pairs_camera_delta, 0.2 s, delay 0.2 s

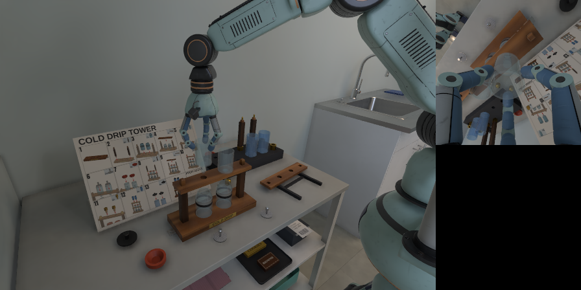R -45 -5 685, -2 91 41, -77 -28 58, 46, tips 0 -32 146, 25 14 146, -28 16 147. Base. Camera 568, 3 -91 -42

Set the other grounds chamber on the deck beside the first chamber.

position x=+0 y=+4 z=+2 grip=-15 thumb thumb_x=+0 thumb_y=+11 thumb_z=-4 index index_x=-8 index_y=-6 index_z=-3 middle middle_x=+13 middle_y=-12 middle_z=-6 | base forward=+0 left=+0 turn_left=+0.0
